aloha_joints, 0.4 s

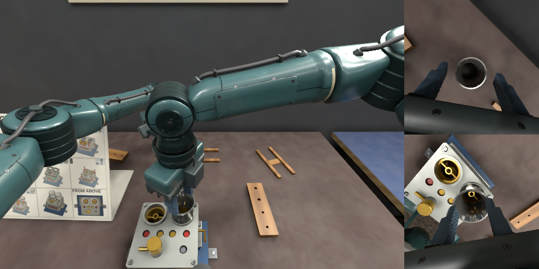R joints 108 8 -99 107 106 -79 35, 337 43 185, 0 0 -100, 87 -49 0, 43. L joints 88 10 -102 40 76 -69 66, 697 174 91, 35 20 -91, 50 -86 0, 72. Torso joints 373. Base. Head 0 37. Camera 116 0 515, 80 0 -60, 0 -100 0
[1.528, 0.172, -1.788, 0.706, 1.327, -1.203, 1.160, 0.65, 1.893, 0.145, -1.727, 1.859, 1.851, -1.378, 0.606, 0.39, 0.373, 0.000, 0.000, 0.000, -0.002, 0.646]

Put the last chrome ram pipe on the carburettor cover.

[1.529, 0.173, -1.787, 0.707, 1.328, -1.203, 1.160, 0.65, 1.898, 0.150, -1.718, 1.860, 1.858, -1.383, 0.604, 0.39, 0.373, 0.000, 0.000, 0.000, -0.002, 0.646]
